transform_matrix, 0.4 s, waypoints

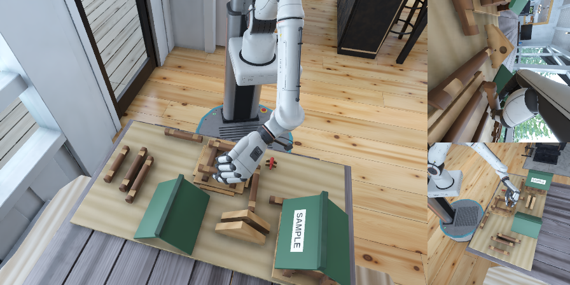R 651 -251 73, -28 -71 -64, 93 -37 0, 6, tips 22 47 177, 23 85 178, 10 64 89, -15 60 80, -31 59 73. Base. Camera 1177 -322 872, -63 7 -77, 10 99 0
matrix: 0.234 0.931 -0.281 0.651 0.597 -0.365 -0.714 -0.251 -0.767 -0.001 -0.641 0.073; gripper: 0.006; thumb: 0.022 0.047 0.177; index: 0.023 0.085 0.178; middle: 0.010 0.064 0.089; ring: -0.015 0.060 0.080; little: -0.031 0.059 0.073
base: 0.000 0.000 0.000

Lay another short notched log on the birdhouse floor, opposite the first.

matrix: 0.251 0.935 -0.252 0.650 0.598 -0.354 -0.719 -0.251 -0.761 0.030 -0.648 0.057; gripper: 0.000; thumb: 0.023 0.061 0.173; index: 0.025 0.071 0.173; middle: 0.010 0.064 0.088; ring: -0.014 0.061 0.079; little: -0.030 0.059 0.073
